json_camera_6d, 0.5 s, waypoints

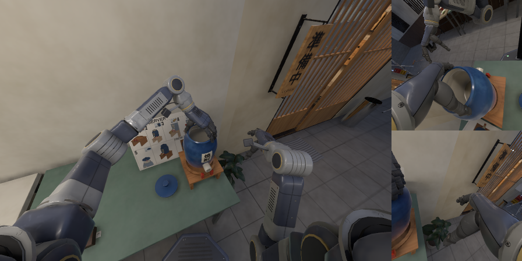R 234 63 571, -17 40 90, 35 -83 43, 96, tips 15 -12 123, 24 105 124, 6 106 125, -10 40 67, -22 39 60. L 15 20 594, 1 66 75, -90 -32 29, 96, tips 19 13 122, 22 -115 119, 3 -114 123, -13 -113 119, -28 -105 101. Base. Camera 786, 0 -69 -72
{"right": {"position": [0.234, 0.063, 0.571], "rotation": [-0.921, -0.388, -0.003, 0.349, -0.832, 0.430], "gripper": 0.096, "thumb": [0.015, -0.012, 0.123], "index": [0.024, 0.105, 0.124], "middle": [0.006, 0.106, 0.125], "ring": [-0.010, 0.040, 0.067], "little": [-0.022, 0.039, 0.060]}, "left": {"position": [0.015, 0.020, 0.594], "rotation": [-0.433, 0.681, -0.590, -0.901, -0.321, 0.291], "gripper": 0.096, "thumb": [0.019, 0.013, 0.122], "index": [0.022, -0.115, 0.119], "middle": [0.003, -0.114, 0.123], "ring": [-0.013, -0.113, 0.119], "little": [-0.028, -0.105, 0.101]}, "base": [0.000, 0.000, 0.000]}

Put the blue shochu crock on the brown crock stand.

{"right": {"position": [0.233, 0.063, 0.570], "rotation": [-0.922, -0.387, -0.003, 0.349, -0.834, 0.427], "gripper": 0.096, "thumb": [0.015, -0.012, 0.123], "index": [0.023, 0.106, 0.124], "middle": [0.006, 0.106, 0.125], "ring": [-0.010, 0.040, 0.066], "little": [-0.021, 0.039, 0.060]}, "left": {"position": [0.016, 0.039, 0.612], "rotation": [-0.443, 0.683, -0.581, -0.896, -0.321, 0.306], "gripper": 0.096, "thumb": [0.016, -0.023, 0.124], "index": [0.021, -0.089, 0.127], "middle": [0.004, -0.098, 0.125], "ring": [-0.012, -0.106, 0.121], "little": [-0.028, -0.105, 0.102]}, "base": [0.001, 0.000, 0.000]}
